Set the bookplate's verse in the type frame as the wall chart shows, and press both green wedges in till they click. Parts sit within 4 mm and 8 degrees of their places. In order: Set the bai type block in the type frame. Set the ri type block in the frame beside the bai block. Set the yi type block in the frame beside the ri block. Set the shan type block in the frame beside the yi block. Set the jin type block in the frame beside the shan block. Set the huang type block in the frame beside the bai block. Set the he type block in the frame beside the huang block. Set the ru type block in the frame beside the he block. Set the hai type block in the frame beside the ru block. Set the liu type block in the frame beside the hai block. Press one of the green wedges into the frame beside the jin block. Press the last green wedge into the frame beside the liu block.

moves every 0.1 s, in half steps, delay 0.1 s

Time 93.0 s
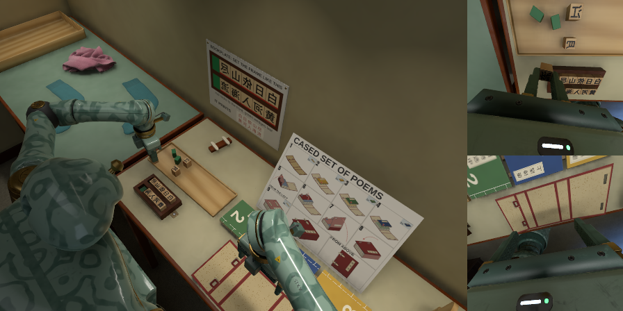C550 R519697324500600500569500428110e545652257 L429725433500600501539501408023e356671430

L481500440498604500500
L483500441500602500500
L483500441500600500500
L484502447498590501500
L487506458498574501500
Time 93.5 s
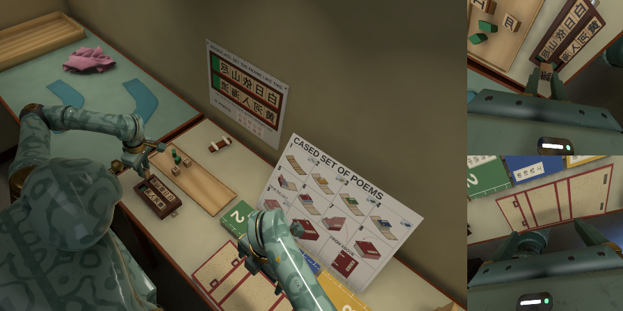C550 R519697324500600500569500428110e545652257 L424725418500600500450500413023e352672429

L490514471500550500500
L494520482500528500500
L498526491498512500500
L499530498
L498526500
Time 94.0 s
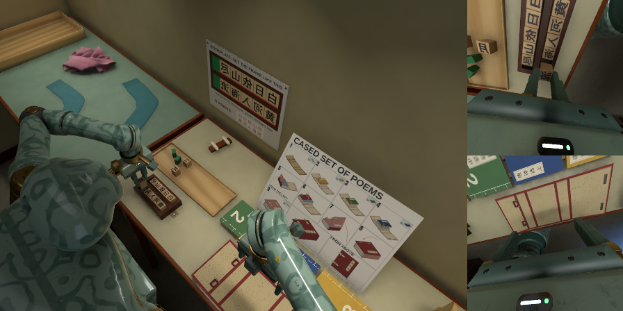C550 R519697324500600500569500428110e545652257 L423731414500600499429499429023e352674428

L500516500
hold
L500502500
hold
hold
